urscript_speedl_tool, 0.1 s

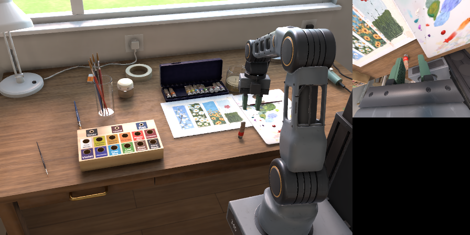R 273 697 990, -1 98 -20, 100 -1 -7, 32. Base. Camera 794, 2 61 79, 100 -3 0

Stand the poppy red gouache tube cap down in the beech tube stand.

speedl(in_tool([-0.114, -0.086, 0.024, -0.10, 0.42, -1.18]), a=5)
rq_move(167)
set_base([0.000, 0.000, 0.00])
